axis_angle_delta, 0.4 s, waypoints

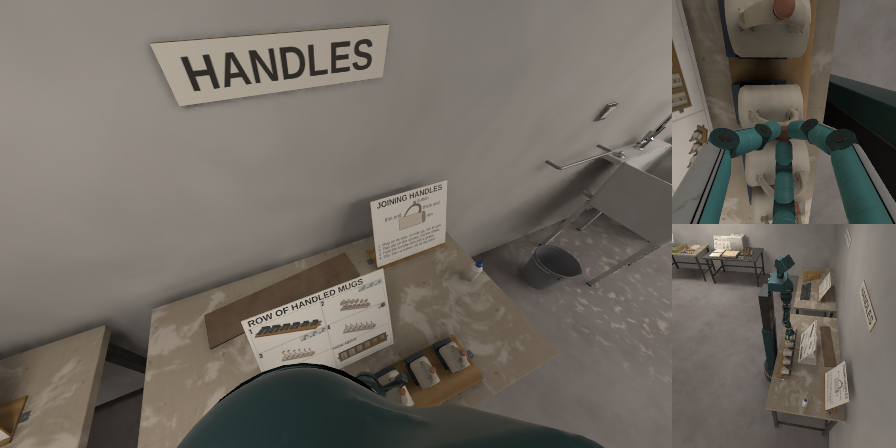R 121 -112 144, -12 -2 -99, -87 49 10, 10, tips 0 -13 152, 11 6 153, -12 7 152. Base. Head -22 48. Camera 102 -28 892, 62 -25 -74, -37 -93 0

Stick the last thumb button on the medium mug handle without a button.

position: 0.1 -0.1 -0.2; gripper: 0.0; thumb: 0.0 0.6 -0.3; index: -0.8 -0.4 -0.4; middle: 0.8 -0.6 -0.5
